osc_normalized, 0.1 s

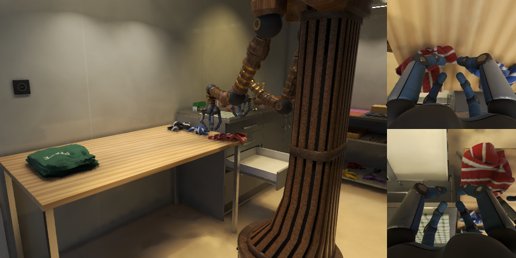R 584 -322 959, 9 0 -100, 72 69 6, 40, tips 0 -30 179, 30 0 179, 0 30 179, -30 0 179. L 686 -95 876, 0 0 -100, 68 73 0, 44, tips 0 32 179, 32 0 179, 0 -32 179, -32 0 179. Base. Camera -572 1440 1319, 67 -71 -22, -73 -68 0

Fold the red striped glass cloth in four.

[0.000, 0.000, 0.000, 0.000, 0.000, 0.000, 0.59, 0.000, 0.000, 0.000, 0.000, 0.000, 0.000, 0.000, 0.000, 0.000, 0.000, 0.000, 0.000, 0.003, -0.007, 0.002, 0.000, 0.000, 0.000, 0.45, 0.000, 0.000, 0.000, 0.000, 0.000, 0.000, 0.000, 0.000, 0.000, 0.000, 0.000, 0.000, 0.000, 0.000, 0.000]
